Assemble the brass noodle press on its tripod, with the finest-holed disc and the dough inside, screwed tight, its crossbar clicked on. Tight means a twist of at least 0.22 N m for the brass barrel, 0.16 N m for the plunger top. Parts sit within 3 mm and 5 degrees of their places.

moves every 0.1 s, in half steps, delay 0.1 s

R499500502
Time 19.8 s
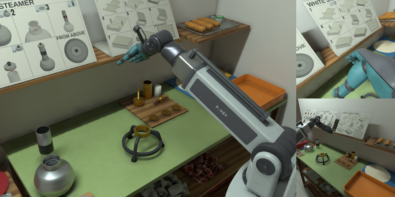C531 R477626536422562507521515597093t515490622i521603619m504605623r487605619l472601598e529605490

R500496503
R500484503e500484500
R499468502e500468500
R499454502e499454502
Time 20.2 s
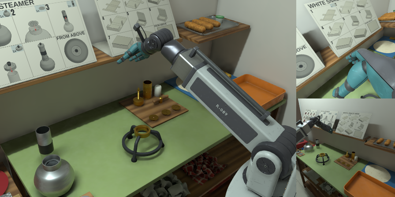C531 R477624536422562507521515597093t515490622i521603619m504605623r487605619l472601598e529604490

R499452502e500452500
R500456503e500456500
R500464503e500462500
R500458503e500458500
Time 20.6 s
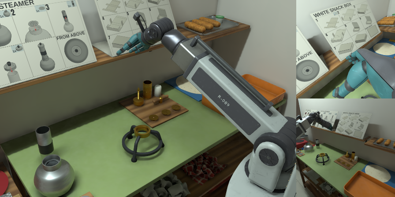C531 R477614536422562507521515597093t515490622i521603619m504605623r487605619l472601598e529594490

R499456502e500456500
R499460502e500458500
R499460502e500458500
R500464503e500462500
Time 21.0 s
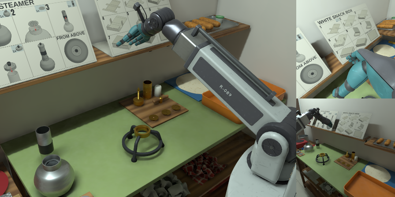C531 R477604536422562507521515597093t515490622i521603619m504605623r487605619l472601598e529583490

R500476503e503472500
hold
hold
hold
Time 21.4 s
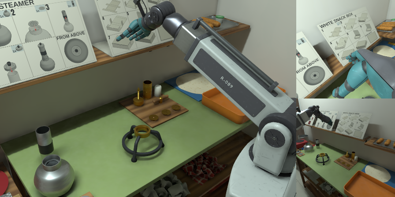C531 R477601536422562507521515597093t515490622i521603619m504605623r487605619l472601598e529580490

hold
hold
B499497500
B498488500
B495474500
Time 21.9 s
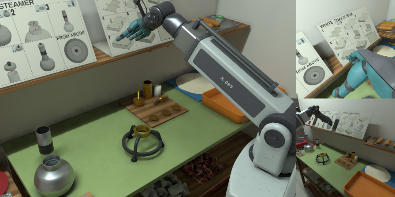C531 R478601537422562507521514597093t515490622i521603619m504605623r487605619l472601598e531580491

R503500508 B493462500
B491457500
B492462500
B495474500
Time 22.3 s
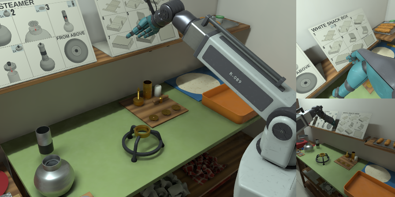C531 R490601549422562507521515597093t515490622i521603619m504605623r487605619l472602598e543580503

hold
hold
B500499500
B499497500
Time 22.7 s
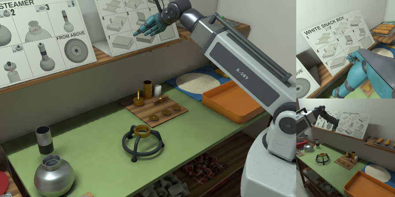C531 R492601551422562507521515597093t515490622i521603619m504605623r487605619l472602598e544580504

B499496500
B499496500
B499495500
B499494500
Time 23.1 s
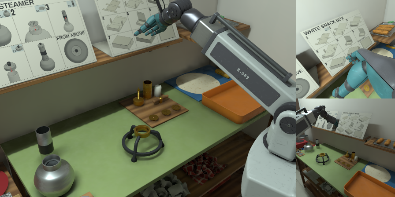C531 R494601552422562507521515597093t515490622i521603619m504605623r487605619l472602598e546580506

B499494500
B499493500
B498492500
B498491500
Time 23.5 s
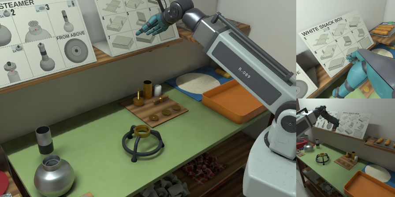C531 R495601554422562507521514597093t515490622i521603619m504605623r487605619l472602598e547580507

B498490500
B498490500
B498490500
B498490500
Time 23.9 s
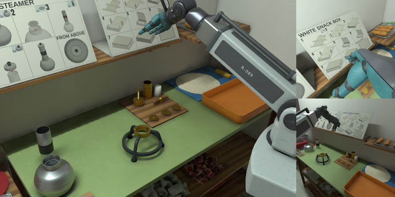C531 R499601557422562507521515597093t515490622i521603619m504605623r487605619l472602598e551580511

B498489500
B498489500
B498489500
B498489500
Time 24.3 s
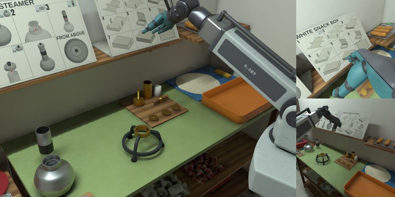C531 R502601560422562507521515597093t515490622i521603619m504605623r487605619l472602598e554580513

B498489500
B498489500
B498490500
B498490500
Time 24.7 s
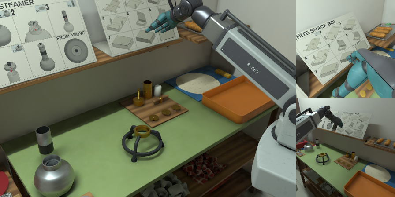C531 R505601563422562507521515597093t515490622i521603619m504605623r487605619l472602598e557580517

B498490500
B498491500
B498491500
B499492500
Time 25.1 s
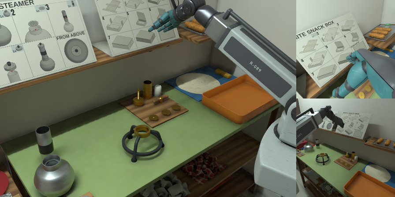C531 R508601566422562507521515597093t515490622i521603619m504605623r487605619l472602598e561580520

B499493500
B499494500
B499494500
B499495500
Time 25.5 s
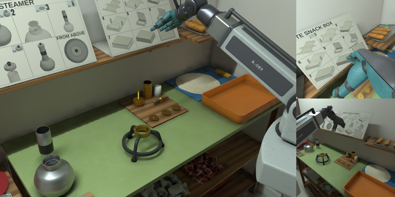C531 R510601568422562507521515597093t515490622i521603619m504605623r487605619l472602598e563580522

B499496500
B499497500
hold
hold
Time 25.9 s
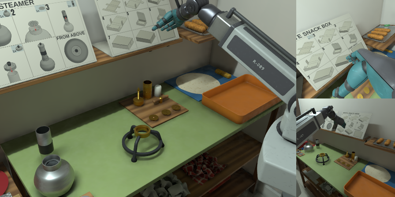C531 R512601570422562507521515597093t515490622i521603619m504605623r487605619l472602598e564580523

hold
hold
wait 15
Rr500498501
Ri501500500m501500500r500479503l500492504
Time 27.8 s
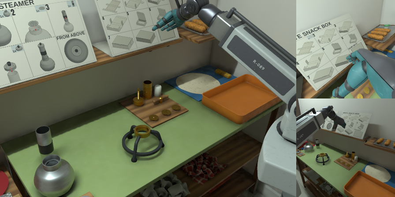C531 R512601569422562507521515597093t515490622i521603619m504605623r487605619l472602598e564580523

Ri502500500m502500500r500454495l502470507
Ri502500500r503436471l507443493
Rr504451461l509443472
Rl508464470
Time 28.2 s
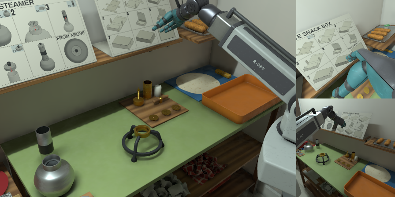C531 R512601569422562507521515597093t515490622i523603619m506605623r489547606l475557602e564580523

Rr501493485l504486477
Rr500498497
R499504502501498498500t500502500i500498501m500498500r500497494l501499495
R501518498501492493500t500506500i500495502m500494500
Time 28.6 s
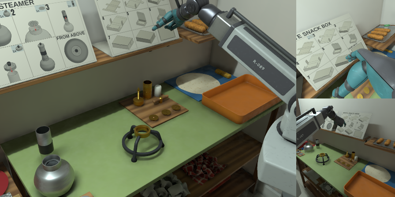C531 R512601569422562507521514597093t515490622i523603619m506605623r491533584l481532573e564580523

R505538494503484484500t500509500i500493502m500491500
R510568488507470474500t500510500i500491502m500490500r500500498
R516592482512456465500t500511500i500490502m500489500
R521608479515446458500t500511500m500489500
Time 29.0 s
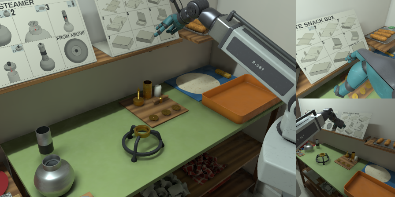C531 R513612567431572498506509599079t515500622i523594622m506595623r491531579l481533571e566587524

R525618477517438456500t500510500i500492501m501495500
R528624477518428458500t500501500i500493501m501495500
R530626478520422459500t500499500m500496500
R533622483523420464500t500499500
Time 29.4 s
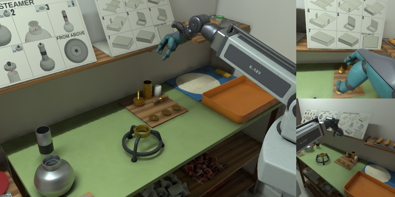C531 R519634562456588484468501595062t515510622i523586623m507587623r491532579l481533571e569598527

R532616488522422471500t500503500l501500500
R533614492522420477500t500502500i500501500m500498500
R532616496524420481500t500510499i500497500m500495499r500499496l501499498
R525618511526420488500t500501500i500500499m500501500r500500499l500500501
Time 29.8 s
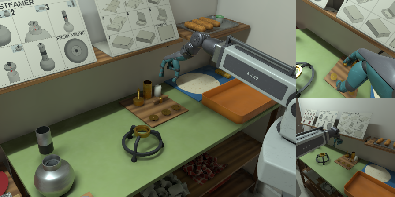C531 R528663558489598485417500556058t515510622i523584623m506583623r491532579l482532570e574619535

R515618529525424495500t500505500i500501500m500499500r500500499l501500500
R499612550521434500500t500497500i500502500m500503500r500500501l500501502
R490606563516448500500
R485596569508466499500l500500501
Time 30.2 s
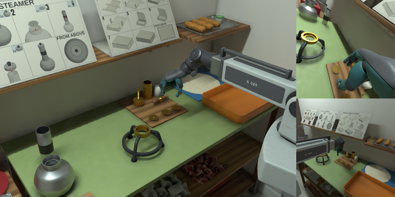C531 R530684563497600497401497512054t515515622i523584623m506582623r491532578l482532570e574633545

R486582565504482498500
R492558549501494498500
R496534529498500499500
R498514511
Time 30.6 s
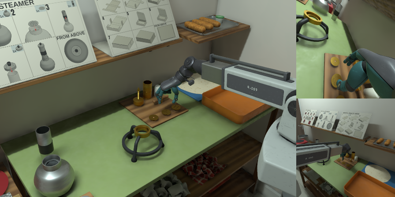C531 R528701576498600500400498495057t515512622i523584623m506584623r491531579l482532571e570648561

R499504504
hold
hold
hold
R502532510
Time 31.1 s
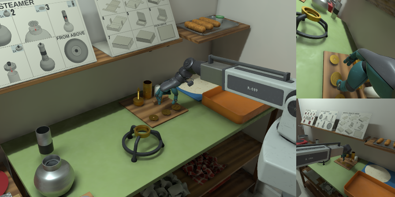C531 R528703578498600499400498496057t515512622i523584623m506584623r491531579l482532571e569649562

R504564517
R503574518
R501564511501500498500
R500546506
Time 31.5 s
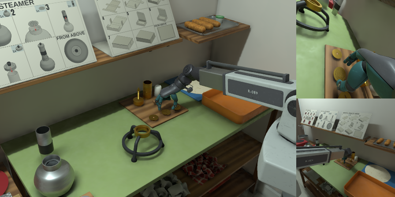C531 R529717581498600499400498496057t515512622i523584623m506584623r491531579l482532571e569661565

R500524503
R500510500
hold
hold
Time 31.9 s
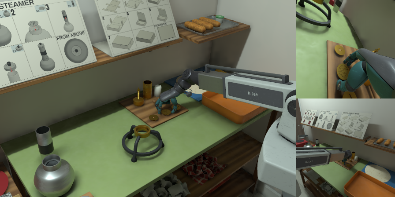C531 R529720581499600500400499496057t515512622i523584623m506584623r491531579l482532571e569663565

hold
Rt500503500i500499499m500497500
Rt500504500i500498499m500495500
R499502502i500497500
Ri500494500m500495500
Rt500503500i500493500m500496500
